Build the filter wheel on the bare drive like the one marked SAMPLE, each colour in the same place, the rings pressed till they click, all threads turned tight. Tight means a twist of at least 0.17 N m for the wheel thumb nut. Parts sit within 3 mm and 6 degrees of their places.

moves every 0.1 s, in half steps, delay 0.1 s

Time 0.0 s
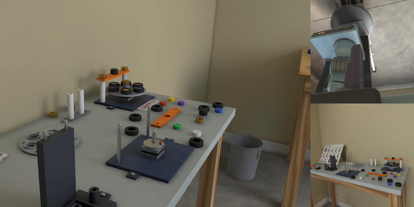C519 R766544414500600499543501590072e811507348

hold
B501500500
B505500500
B511500500
B517500500
B522500500
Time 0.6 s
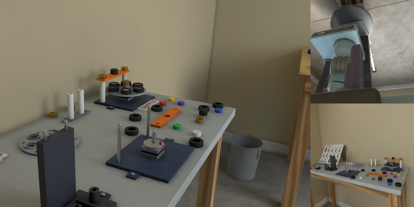C519 R763544415500600499543501590072e807507350

B527500500
B532500499
B536500499
B540500500
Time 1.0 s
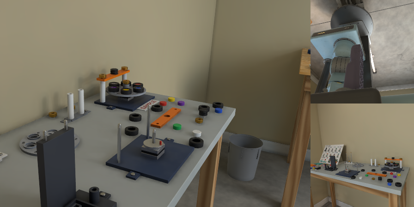C519 R750544422500600499543501590072e795507355

B545500500
B548500500
B552500499
B557500499
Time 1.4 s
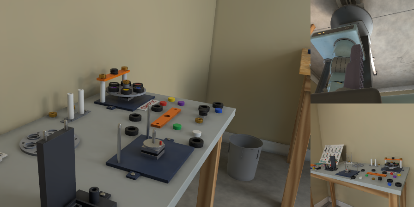C519 R734544429500600499543501590072e775506365

B559501500
B562501500
B564500499
B566500499
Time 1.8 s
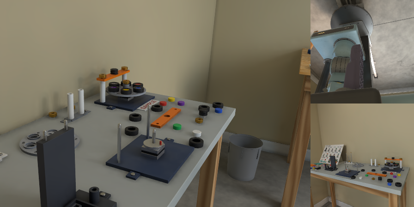C519 R709544441500600499543501590072e750507376

B568500500
B569500500
B570501499
B570501499
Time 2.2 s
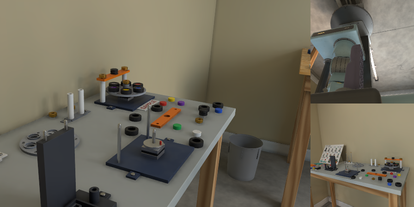C519 R682544454500600499544501590072e723507389

B570500499
B571500499
B570501500
B568501500
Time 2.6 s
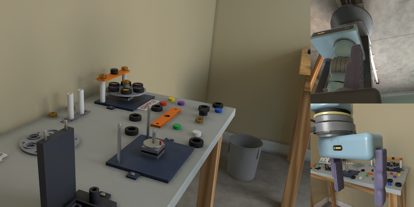C519 R650544469500600499544501590072e695507403

B568500499
B564500499
B563501500
B561501500
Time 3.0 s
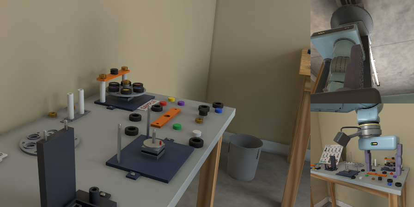C519 R627544480500600499544501590072e668507415

B558500499
B553500499
B551501500
B546501500
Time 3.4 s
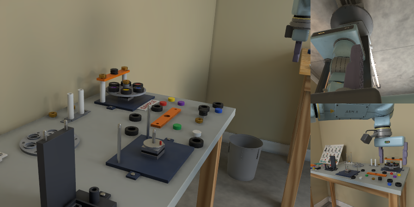C519 R604544491500600499544501590072e646507426

B542500499
B537500499
B533501500
B528501500
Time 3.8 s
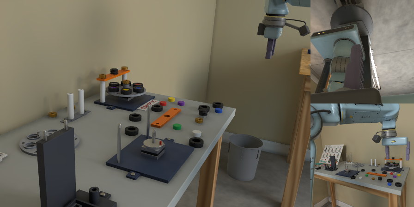C519 R587544500500600499544501590072e631507433

B523500500
B518500500
B513500500
B508500500
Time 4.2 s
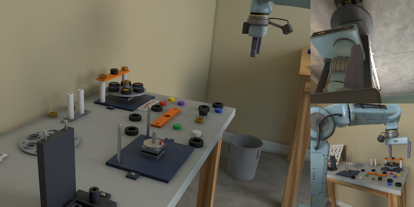C519 R580544503500600499544501590072e623507437

B504500500
B510500500
B515501500
hold
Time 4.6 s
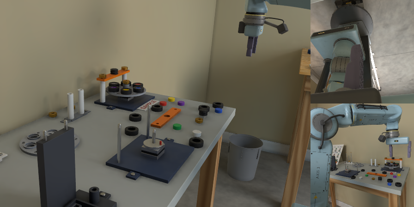C519 R576544505500600499544501590072e619507438

hold
hold
hold
hold
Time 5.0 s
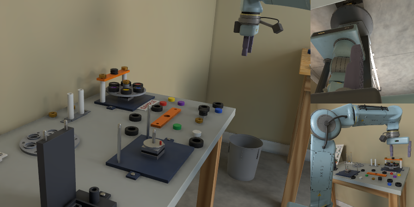C519 R575544505500600499544501590072e619507439

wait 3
Re502490498
R500502500e502484498
Re502480498
Re502478498
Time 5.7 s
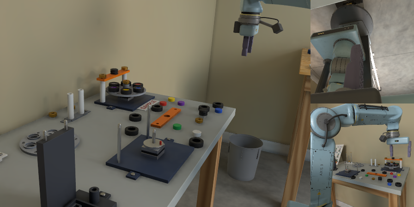C519 R575544505500600499544501590072e619504438

Re503474496
Re500472498
Re500470498
Re502468498
